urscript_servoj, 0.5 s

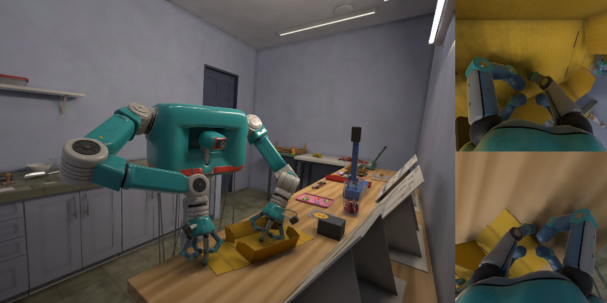R joints 57 46 -82 115 -139 75 90, 416 -172 11, 36 0 -93, -93 3 -36, 5, tips 0 1 122, 20 0 91, 0 19 91, -20 0 91. L joints 32 25 -42 98 -121 78 6, 405 55 14, 0 -51 -86, 69 -62 37, 6, tips 0 0 123, 19 0 91, 0 -19 91, -19 0 91. Torso joints 494. Base. Camera 909 -446 399, -82 56 -13, 55 83 5
servoj([0.9976, 0.8017, -1.4318, 2.0052, -2.4332, 1.3166, 1.5647]) # right
rq_move(244) # right
set_thumb([0.000, 0.001, 0.122]) # right
set_index([0.020, 0.000, 0.091]) # right
set_middle([0.000, 0.019, 0.091]) # right
set_ring([-0.020, 0.000, 0.091]) # right
servoj([0.5654, 0.4380, -0.7333, 1.7113, -2.1100, 1.3546, 0.1036]) # left
rq_move(243) # left
set_thumb([0.000, 0.000, 0.123]) # left
set_index([0.019, 0.000, 0.091]) # left
set_middle([0.000, -0.019, 0.091]) # left
set_ring([-0.019, 0.000, 0.091]) # left
set_torso([0.494])
set_base([0.000, 0.000, 0.0000])

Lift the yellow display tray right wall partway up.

servoj([1.0071, 0.7654, -1.4272, 1.9877, -2.4172, 1.3347, 1.5696]) # right
rq_move(242) # right
set_thumb([0.000, -0.001, 0.124]) # right
servoj([0.5622, 0.4371, -0.7394, 1.6942, -2.1135, 1.3543, 0.0973]) # left
rq_move(245) # left
set_thumb([0.000, -0.001, 0.122]) # left
set_base([0.000, 0.000, -0.0003])
